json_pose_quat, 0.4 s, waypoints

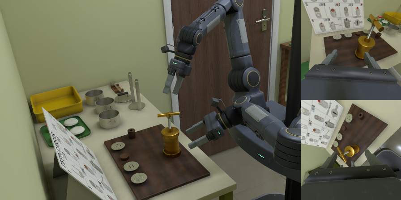R 435 -164 248, 49 9 -87, -67 -60 -44, 90. L 442 -10 117, 80 -37 -47, -42 -91 0, 86. Base. Camera 933 917 786, -32 -84 -43, -91 40 -10
{"right": {"position": [0.435, -0.164, 0.248], "rotation": [0.151, -0.869, 0.423, -0.208], "gripper": 0.090}, "left": {"position": [0.442, -0.010, 0.117], "rotation": [0.112, 0.837, -0.185, 0.503], "gripper": 0.086}, "base": [0.000, 0.000, 0.000]}

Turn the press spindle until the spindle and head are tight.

{"done": true}
